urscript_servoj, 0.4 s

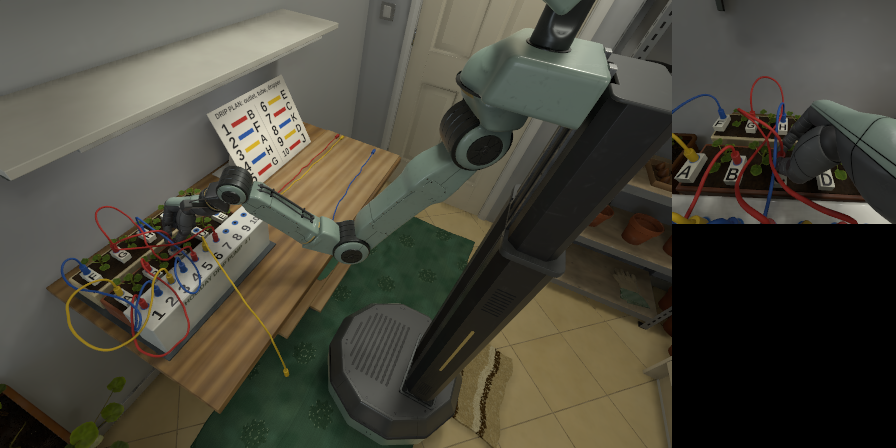R joints -30 26 103 -8 -84 54, 665 354 940, 13 51 -85, 97 -26 0, 0, tips 20 42 149, 22 68 150, 8 54 76, -13 52 67. Torso joints 570. Base. Camera 79 674 1613, 27 -64 -72, -88 -46 9
servoj([-0.5317, 0.4613, 1.8041, -0.1351, -1.4574, 0.9397])
rq_move(255)
set_thumb([0.020, 0.042, 0.149])
set_index([0.022, 0.068, 0.150])
set_middle([0.008, 0.054, 0.076])
set_ring([-0.013, 0.052, 0.067])
set_torso([0.570])
set_base([0.000, 0.000, 0.0000])

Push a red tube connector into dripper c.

servoj([-0.5298, 0.4694, 1.8131, -0.1336, -1.4782, 0.9348])
rq_move(254)
set_thumb([0.021, 0.059, 0.143])
set_index([0.025, 0.050, 0.143])
set_base([0.000, 0.000, 0.0003])
